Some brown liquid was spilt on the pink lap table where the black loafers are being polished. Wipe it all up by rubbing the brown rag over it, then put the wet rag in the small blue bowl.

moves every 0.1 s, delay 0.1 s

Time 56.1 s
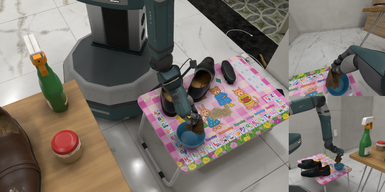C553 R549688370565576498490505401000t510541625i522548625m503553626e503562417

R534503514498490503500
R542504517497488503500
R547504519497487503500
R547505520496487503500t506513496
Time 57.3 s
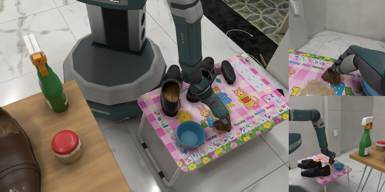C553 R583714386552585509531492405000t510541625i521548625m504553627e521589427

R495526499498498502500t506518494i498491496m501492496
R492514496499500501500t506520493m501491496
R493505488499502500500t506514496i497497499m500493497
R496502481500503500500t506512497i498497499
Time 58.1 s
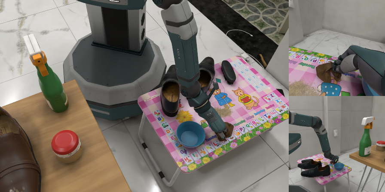C553 R582723375550586505528489405000t510541625i521546624m504553627e518602424

R513502491t507522492i498489495m500490495
R515502501500498500500t507522491
R511502512500497500500
R506502520500497500500
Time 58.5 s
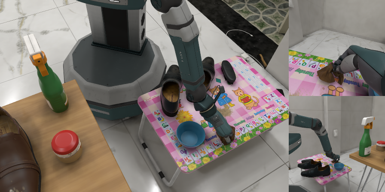C553 R587724373550587506530489405000t508542624i518547624m502554627e518606424

R500502524501497500500
R497502524501498500500
R495502524501498500500
R492502522
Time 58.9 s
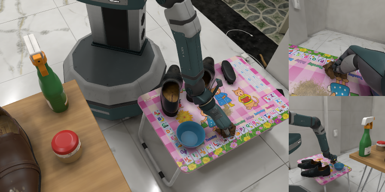C553 R587723382550586508533489406000t508541624i518547624m502554627e520603427

R487502514
R485502505500501500500
R488502494500502500500
R493502485501503501500
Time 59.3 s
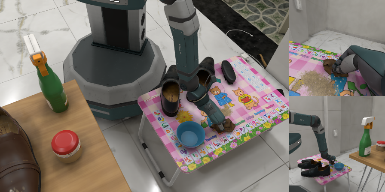C553 R582724386550586507533489406000t508541624i518547624m502554627e521600427

R497502479501503501500
R501502478501503500500
R504502478500503500500
R507502479500502500500
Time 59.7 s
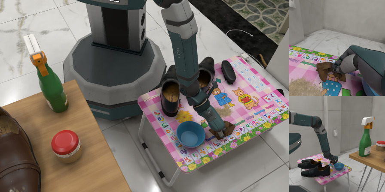C553 R581724377550586506529490405000t508541624i518547624m502553626e518602424

R511502484
R514500490
R510489497501500499500
R504475501502502498500
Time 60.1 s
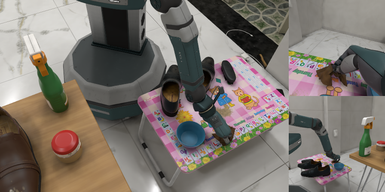C553 R586723371550586506528490405000t508541624i518547624m502553627e517606424

R499461502503504497500t509520493i502489495
R495453501504505496500t509518494i502491496m502491496
R489451500505506496500t509520493i502490496
R483453500505507496500t509522492i501489495m502490495
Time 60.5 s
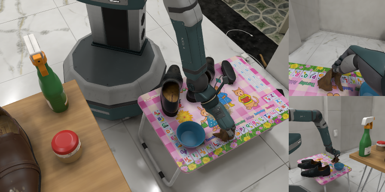C553 R585706372555583506522493403000t508541624i520546624m503553627e518590423

R472461500505509495500t508523492i499488495
R461471499505511495500t508523491
R454483499504511495500
R450491499504511496500
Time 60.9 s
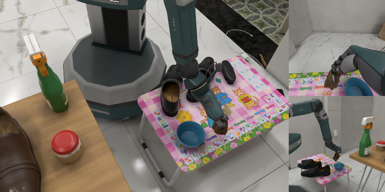C553 R572690371561579504507499400000t509541625i520546624m503554627e513571422

R450495499504512496500
R453496499503511496500
R463497499502509497500
R474498499502506498500
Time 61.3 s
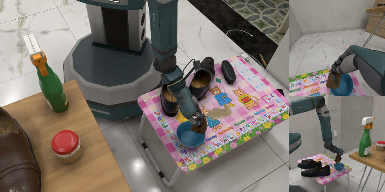C553 R551688370566575497491504401000t508541625i519546624m503554627e505564418

R486499499t508520493i500490496
R495500499500501500500t508514496i501494498m501492497
Rt507512497i501496498m501493497
R500500500
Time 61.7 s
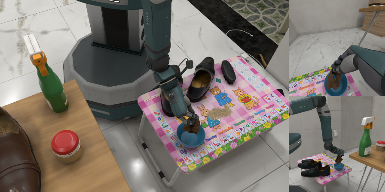C553 R546688370567574495487505401000t509541625i521545624m503553627e502563416

hold
hold
hold
hold
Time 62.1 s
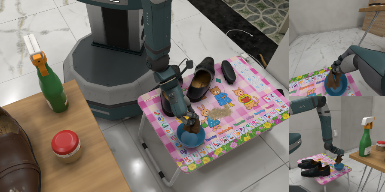C553 R546687370567574495487505401000t509540625i521545624m504553627e502563416

hold
hold
hold
hold
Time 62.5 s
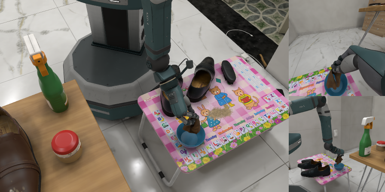C553 R546687370567574495487505401000t509540625i521545624m504553627e502563416

hold
hold
hold
hold
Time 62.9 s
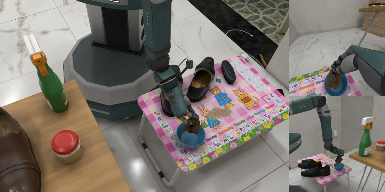C553 R546687370567574495487505401000t509540625i521545624m504553627e502563416

hold
R500511498501501500500
R499522496502501500500
R499529495502502500500
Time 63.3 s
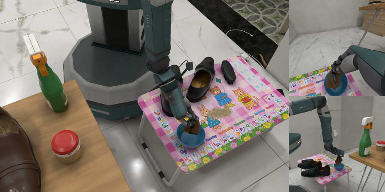C553 R546692369567575495486507401000t509540625i521545624m504553627e503567415

R499531495
R500531498501501500500t507514496i499496498
R501529501
R501525503501500500500t507513497
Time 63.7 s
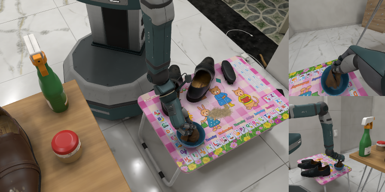C553 R547704368567574496484509402000t509541625i521545624m504553627e504577413

R501522505500499500500
R501520505t507513496
R501517504
R501509502
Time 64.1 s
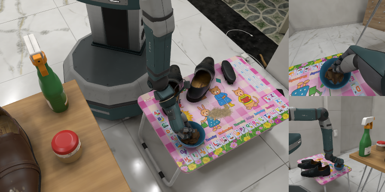C553 R547714370567574497485509401000t509541625i521545624m504553627e505587412

R500503501500500500500
hold
hold
Rt507513497i500497499
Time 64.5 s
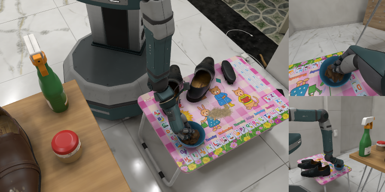C553 R547715370567574497486509401000t509540625i521545624m504553627e506589412

Rt506504499i500505501m500500498
R500499500t506489500i501521504m500511498
Rt506481500i501528502m500524500
Rt505476500i500527501m501520500
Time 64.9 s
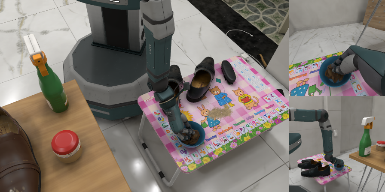C553 R547715370567574497486509401005t513536625i521554627m504559625e506589412

Rt501484499i499517498
Rt500493499i499508498
Rm500501499
hold
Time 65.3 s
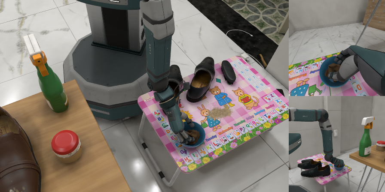C553 R547715370567574497486509401043t515518624i521576626m504575626e506589412

hold
hold
R500499500
R500498500
